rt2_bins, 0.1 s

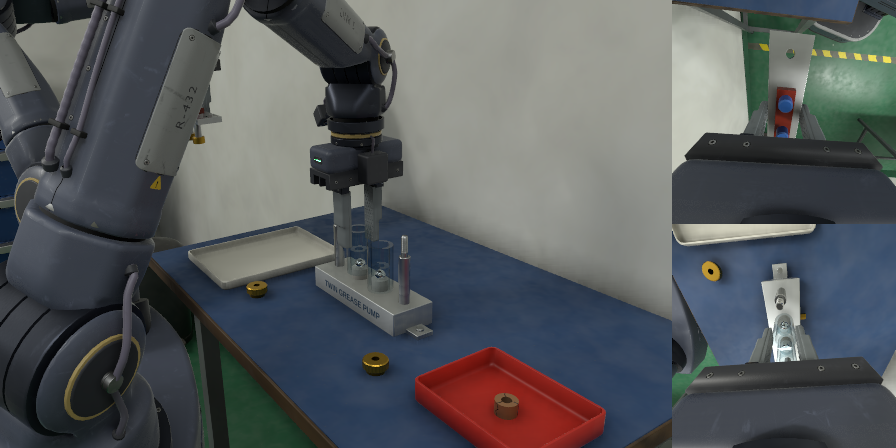R 409 29 90, 0 0 -100, 98 22 0, 32. L 265 485 196, 0 0 -100, -98 -22 0, 43. Base. Camera 130 -674 367, 31 89 -33, 94 -34 -3

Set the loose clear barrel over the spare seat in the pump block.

0 128 128 126 128 128 128 191 128 128 128 128 128 128 197 128 128 128
